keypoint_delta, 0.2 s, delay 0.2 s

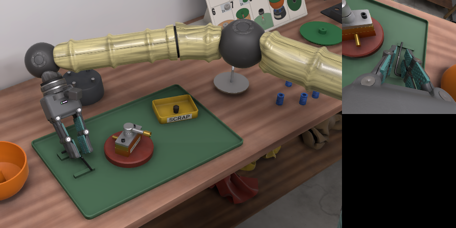R -196 920 984, 39 74 -55, -81 0 -58, 22. Camera 957, 2 63 77, 100 -3 0

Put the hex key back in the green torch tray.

R501486499493503498501502503
